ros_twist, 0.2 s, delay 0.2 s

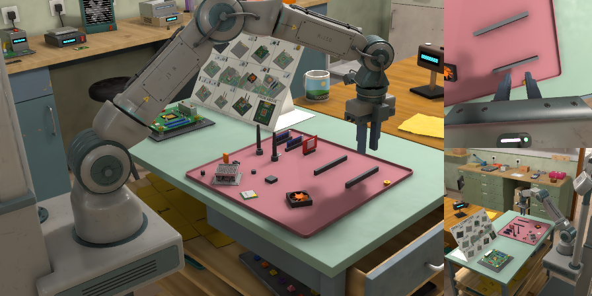R 641 -203 91, -1 0 -100, 99 -12 -1, 26. Base. Camera -265 -983 626, 49 77 -41, 83 -56 -6

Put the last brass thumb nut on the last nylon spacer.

twist: {linear: {x: 0.011, y: -0.038, z: -0.120}, angular: {x: 0.02, y: 0.01, z: 0.30}}
gripper: {position: 0.026}
cmd_vel: {linear: {x: 0.000, y: 0.000}, angular: {z: 0.00}}
